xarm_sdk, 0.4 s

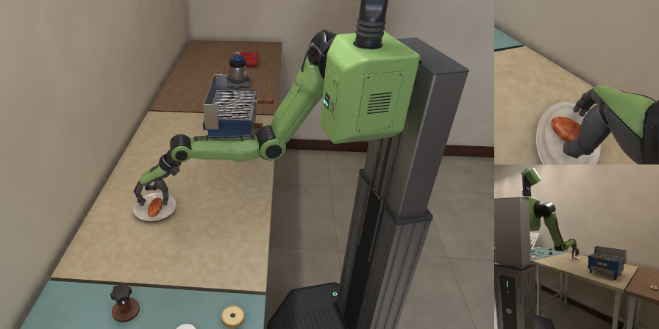R 621 -213 38, 2 9 -100, 96 -29 0, 60, tips 15 10 124, 24 84 125, 6 85 125, -10 40 66. Base. Camera 530 917 945, -16 -80 -57, -98 20 -1
arm.set_servo_cartesian([620.7, -212.9, 37.5, -179.7, -5.5, 73.0])
arm.set_gripper_position(527)
arm.move_thumb(14.8, 9.8, 124.3)
arm.move_index(23.7, 83.9, 125.3)
arm.move_middle(5.9, 84.6, 125.2)
arm.move_ring(-10.1, 40.0, 65.6)
base.move(0.0, 0.0, 0.0)

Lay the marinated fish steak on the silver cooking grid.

arm.set_servo_cartesian([620.0, -212.4, 21.4, -180.1, -5.5, 73.2])
arm.set_gripper_position(434)
arm.move_thumb(14.9, 15.6, 124.3)
arm.move_index(23.7, 79.5, 125.3)
arm.move_middle(5.9, 79.3, 125.2)
arm.move_ring(-10.1, 39.8, 64.9)
